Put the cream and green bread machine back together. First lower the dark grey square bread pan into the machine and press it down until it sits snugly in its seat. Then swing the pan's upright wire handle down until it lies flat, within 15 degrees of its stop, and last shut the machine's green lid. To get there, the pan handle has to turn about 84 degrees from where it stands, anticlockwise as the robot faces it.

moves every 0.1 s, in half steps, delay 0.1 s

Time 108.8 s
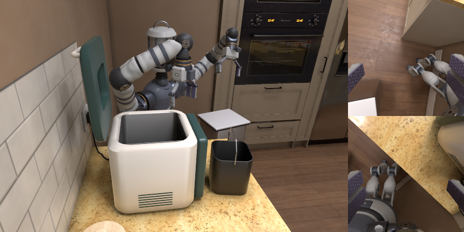C525 R505586476500600500441500420120e447561469 L573586579492590457408477469120e558578651

hold
R498490502 L498490502
R494472504498500498500e487468515 L494472504498500498500e504488498
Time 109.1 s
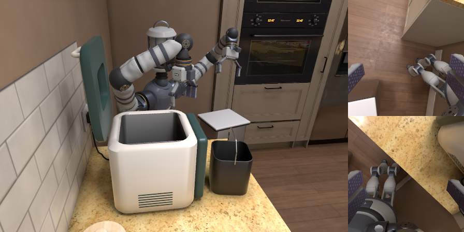C525 R505586476500600500441500420120e447561469 L573586579492590457408477469120e558578651

R494454506e475438532 L492454505498500496500e502470500
R496446506498500496500e468414548 L496448504e496456504
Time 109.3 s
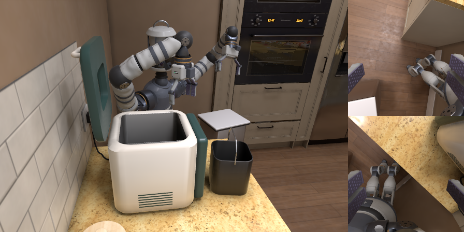C525 R505582476501600499441500420120e446560470 L572582579493590456408478469120e559577651

R502468500500500500500e480426549 L502470498e496462500
R509494493502500502500e495452538 L511494493502500504500e504484494
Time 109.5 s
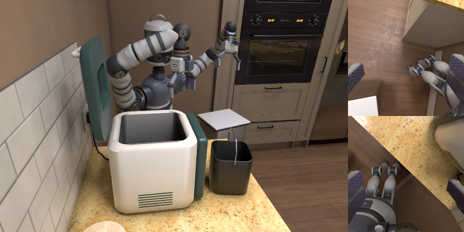C525 R504577477502600499441500420120e443551475 L571577580494590456407478469120e558573651

R511512491502500504500e505482518 L511508493
hold
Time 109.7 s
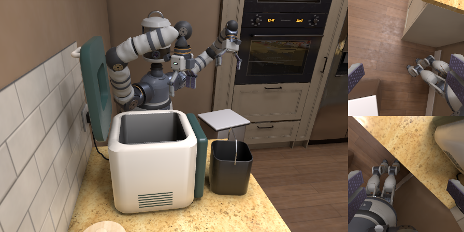C525 R505577476500600500441500420120e442545480 L572577579492590457408477469120e558570651

hold
hold
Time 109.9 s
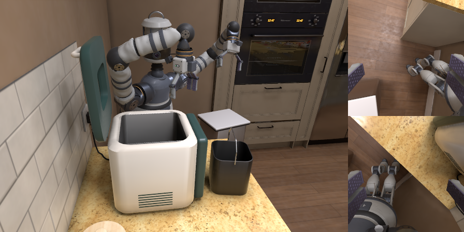C525 R506578476500600500441500419120e443545480 L573577578492590457408477469120e559571650

L500500502500500500500
R509500493498504498492
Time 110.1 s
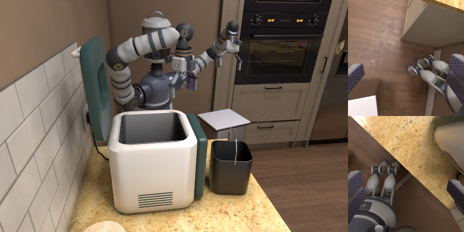C525 R505577476500600500441500419120e443545480 L573577579492590457408477469120e559571650

R526496476489514493500 L500500500
R541492459481524488483
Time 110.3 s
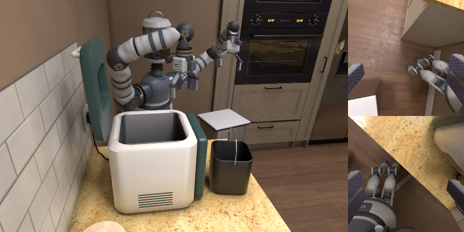C525 R506578475501600499439499421120e443545480 L573577579492590457408477469120e559571650

R550490452477530488500
R552492450475530486481
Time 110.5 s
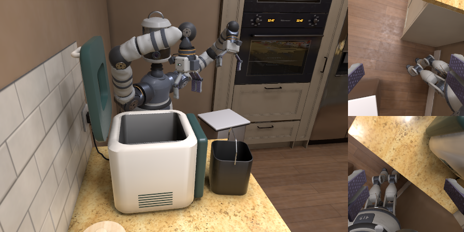C525 R511577470504600491432496427105e445544482 L573577579492590457408477469120e559571650

R550492450473530486500
R548492450473530486492
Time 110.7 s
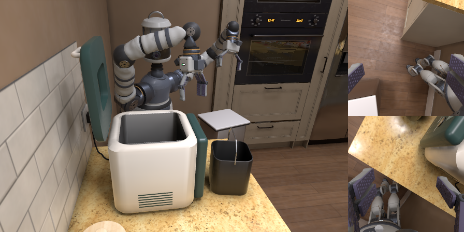C525 R516576465506598483425493435095e449543484 L573577579492590457408477469120e559571650

R548494452473530486500
R548498452473530484493e531500512
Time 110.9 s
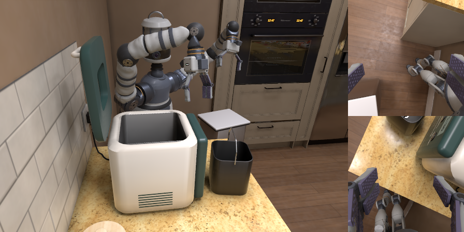C525 R520575460508596473418491444087e452542486 L573577579492590457408477469120e559571650

R546498451473530484500e531502510
R544500451473530486492
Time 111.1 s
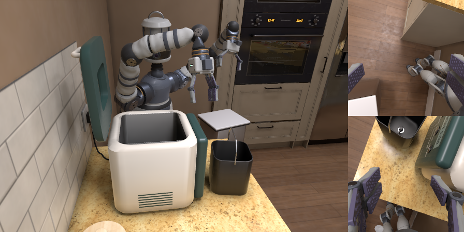C525 R525575455509593464412491453080e456542487 L573577579492590457408477469120e559571650

R544500451473530486500
R544504451473530486492
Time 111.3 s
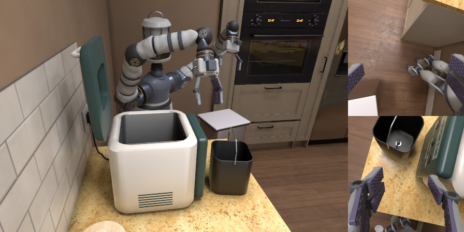C525 R529575450509589455407491464071e459543488 L573577579492590457408477469120e559571650

R542506449473530484500
R540508449473530484492
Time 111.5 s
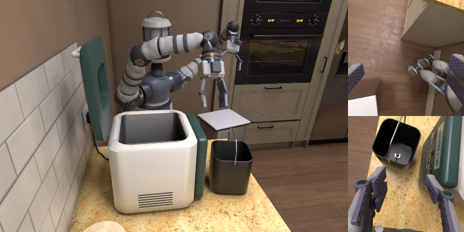C525 R533576445507585447404492474063e464543490 L573577579492590457408477469120e559571650

R540508451473530486500
R542508449473530486492
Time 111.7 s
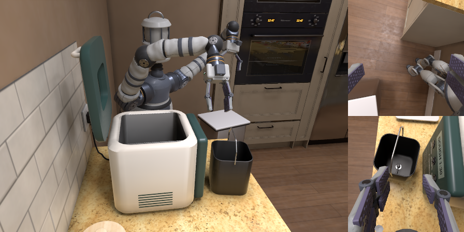C525 R537576440505579439401495485055e469545491 L573577579492590457408477469120e559571650

R542510449473530486500
R538510455477526486500
